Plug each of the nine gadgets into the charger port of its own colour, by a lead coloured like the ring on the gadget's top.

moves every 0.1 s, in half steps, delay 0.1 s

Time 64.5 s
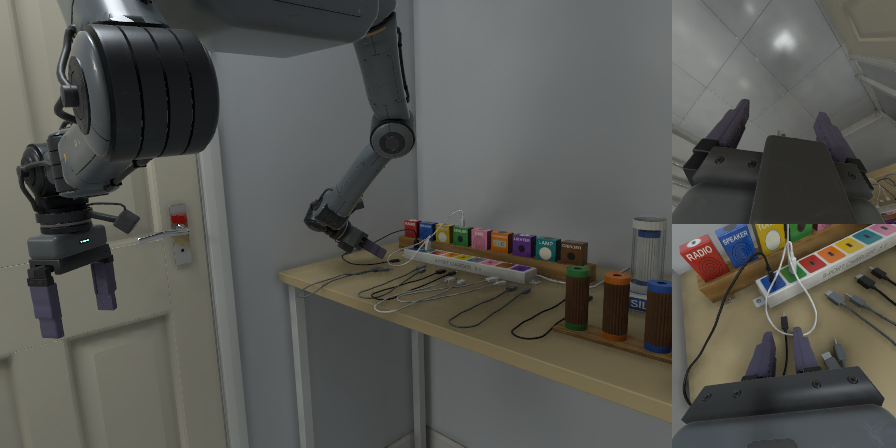C511 R528589591578558525531500405027e531503524 L405564415501600500525500597094e463493348

R537520511
R535508511
R529506508
R520508506
R508506501
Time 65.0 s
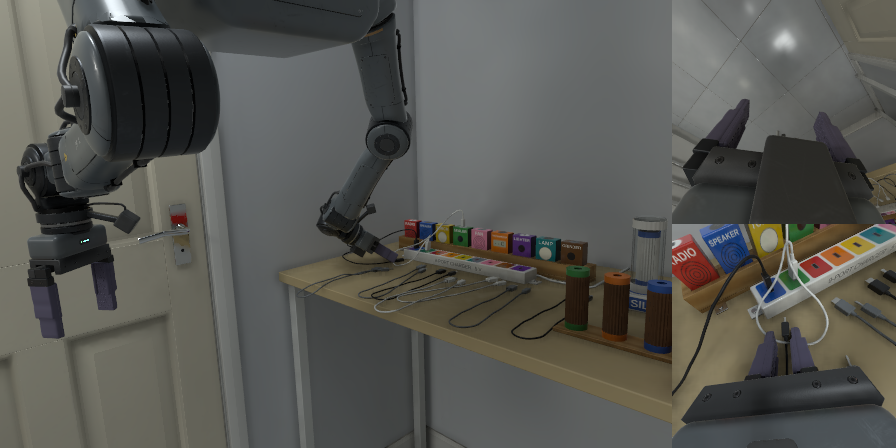C511 R537593594578558523529500404022e529503523 L405564415501600500525500597094e463493348

hold
hold
R498502498
R492502497
R490504495
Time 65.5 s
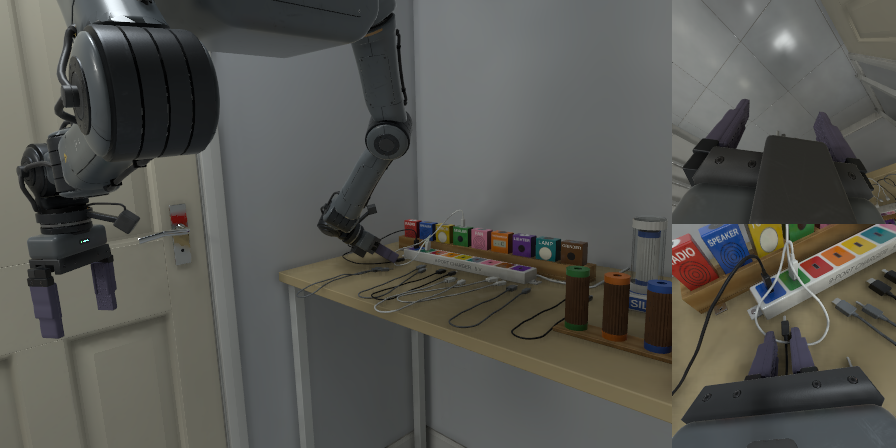C511 R537593594578557523529500404022e529503523 L405564415501600500525500597094e463493348

R488504495
R490504495
hold
hold
R492504497500500502478
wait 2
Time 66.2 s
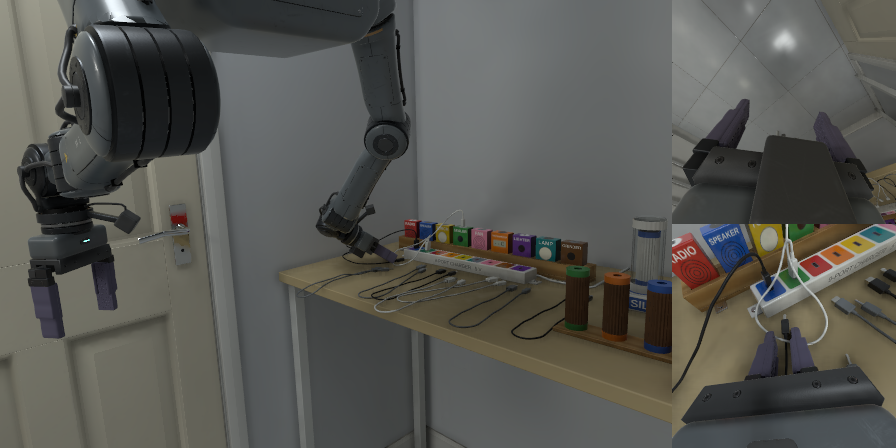C511 R536593593579557523529500404022e528503523 L405564415501600500525500597094e463493348

hold
hold
hold
R496502502502500502500
R490502499
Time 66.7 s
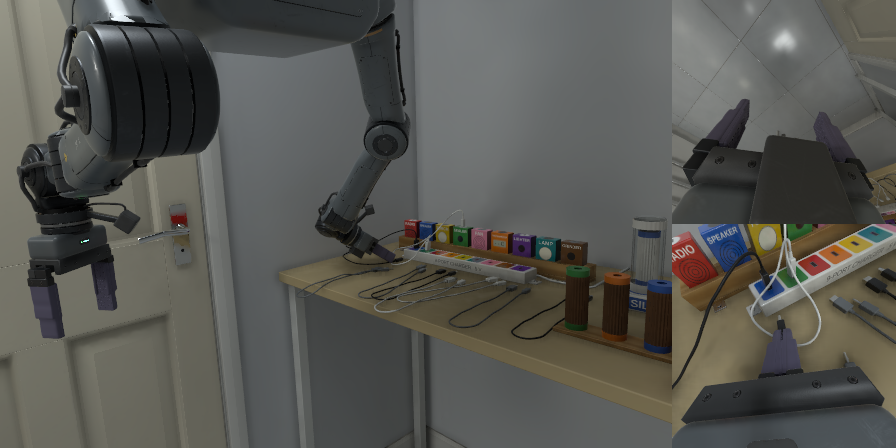C511 R536593593579557523528499404001e528503523 L405564415501600500525500597094e463493348

R484500497
R472500494
R465500489
R459498489
R457498489
